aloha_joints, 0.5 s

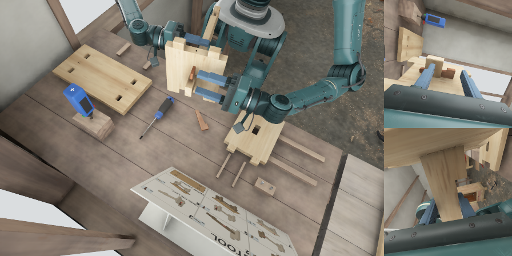R joints 42 47 -67 105 150 -52 -6, 349 -15 249, -25 97 -1, -1 -1 -100, 44. L joints 27 35 -35 97 126 -48 13, 482 47 270, 18 -98 1, 1 2 100, 59. Torso joints 478. Base. Camera 835 196 750, -42 -19 -89, -51 86 6
[0.479, 0.618, -0.605, 1.686, 2.202, -0.833, 0.227, 0.54, 0.740, 0.820, -1.168, 1.826, 2.622, -0.906, -0.105, 0.40, 0.478, 0.000, 0.000, 0.000]

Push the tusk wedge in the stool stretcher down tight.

[0.465, 0.619, -0.624, 1.674, 2.214, -0.826, 0.191, 0.88, 0.740, 0.821, -1.164, 1.830, 2.623, -0.905, -0.112, 0.31, 0.477, 0.000, 0.000, 0.000]
